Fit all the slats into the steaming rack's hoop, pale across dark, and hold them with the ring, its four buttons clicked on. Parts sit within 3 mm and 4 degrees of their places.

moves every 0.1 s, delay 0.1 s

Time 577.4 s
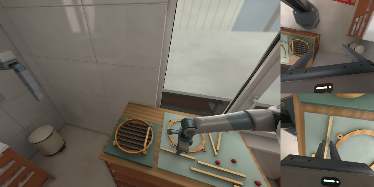C536 R562674325500600500530500595021e638571307 L388561321500600500400500492128e344525255

hold
R501504499
R501509500
R501511500e498504502
R501510499e498503502
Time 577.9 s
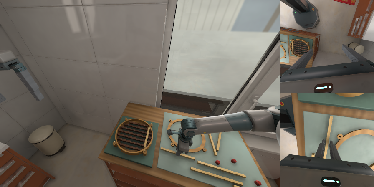C536 R562676326500600500530500596021e637572308 L388561321500600500400500492128e344525255

R501507499e498502502
Re498501502
R500501499
hold
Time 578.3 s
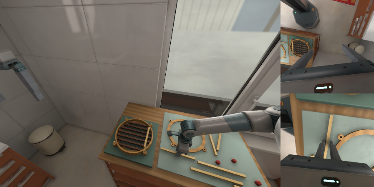C536 R563678326500600500530500596021e637573308 L388561321500600500400500492128e344525255

hold
R500499499501500500479
hold
hold
hold
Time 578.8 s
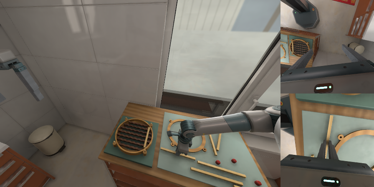C536 R562678325500600500530499596011e637573308 L388561321500600500400500492128e344525255

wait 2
R500487499
R498475501
R487461506500501501500
R474456512500502500500
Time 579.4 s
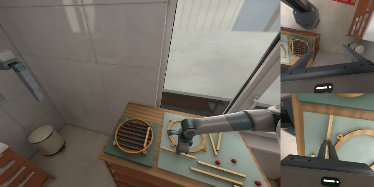C536 R561672326500600501530499595011e637570308 L388561321500600500400500492128e344525255

R464463516499508500500e475485527
R461474517499515500500e468491530
R465485515500521500500
R471491513500524500500
